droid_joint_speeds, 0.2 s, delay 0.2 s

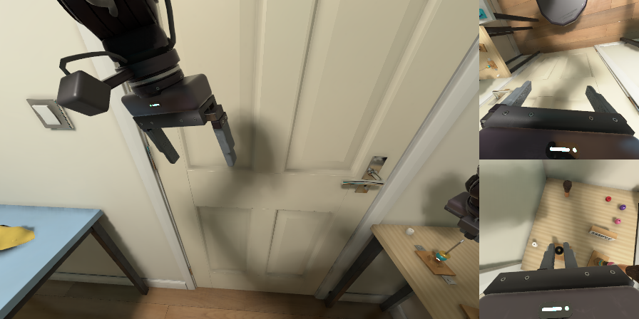R joints 18 132 -37 111 -63 -1 1, 310 -658 160, 6 -53 -84, -99 -12 0, 16. L joints 161 25 -109 99 -71 61 148, 387 25 406, 13 -25 -96, 44 88 -17, 110. Torso joints 597. Base. Camera 142 -13 550, 84 -11 -53, -13 -99 0

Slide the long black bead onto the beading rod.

[0.00, 0.00, 0.00, 0.00, 0.00, 0.00, 0.00, 0.88, 0.00, 0.00, 0.00, 0.00, 0.00, 0.00, 0.00, 0.00, 0.000, 0.000, 0.000, 0.00]
